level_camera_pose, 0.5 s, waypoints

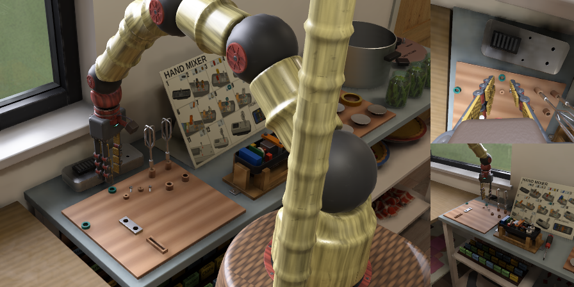R -236 956 1311, 0 100 0, 51 -1 86, 38. Base. Camera 1038, 2 55 84, 100 -5 0
R441739578500600500551499586038 B500500500

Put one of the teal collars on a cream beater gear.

R441752577500600500551500586038
